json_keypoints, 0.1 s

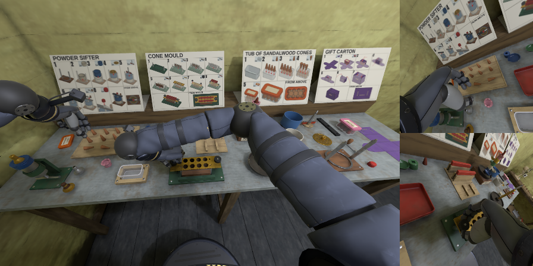R 443 71 85, 1 0 -100, 54 -84 0, 22, tips 9 28 124, 25 64 126, 7 66 126, -10 43 56, -22 42 51. L 521 377 209, 1 0 -100, -95 -32 -1, 22, tips 15 -29 124, 24 -65 126, 6 -66 125, -10 -40 66, -21 -39 59. Base. Camera 131 -8 549, 71 -7 -70, -10 -100 0
{"right": {"points": [442.5, 71.4, 204.9, 431.6, 89.2, 84.8, 454.6, 53.5, 85.0], "thumb": [8.9, 27.5, 124.4], "index": [25.3, 64.0, 125.6], "middle": [7.3, 65.9, 125.9], "ring": [-10.4, 43.3, 56.0], "little": [-22.0, 41.8, 50.8]}, "left": {"points": [520.5, 377.2, 329.5, 501.3, 370.4, 209.4, 541.0, 384.0, 209.6], "thumb": [14.7, -28.6, 124.1], "index": [23.9, -65.3, 125.6], "middle": [6.2, -65.9, 125.4], "ring": [-9.9, -40.0, 66.0], "little": [-21.0, -38.9, 59.5]}, "base": [0.0, 0.0, 0.000]}

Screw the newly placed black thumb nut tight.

{"right": {"points": [442.9, 72.2, 212.4, 430.5, 92.3, 92.3, 456.2, 52.0, 92.4], "thumb": [11.1, 24.0, 124.4], "index": [25.3, 67.5, 125.6], "middle": [7.2, 69.4, 125.9], "ring": [-10.6, 43.5, 56.0], "little": [-21.4, 41.4, 51.1]}, "left": {"points": [520.5, 377.5, 329.3, 501.1, 370.7, 209.2, 541.1, 384.4, 209.4], "thumb": [14.8, -29.0, 123.9], "index": [24.1, -65.8, 125.7], "middle": [6.1, -65.8, 125.3], "ring": [-9.9, -39.9, 65.9], "little": [-20.7, -38.8, 59.5]}, "base": [0.1, 0.0, 0.000]}
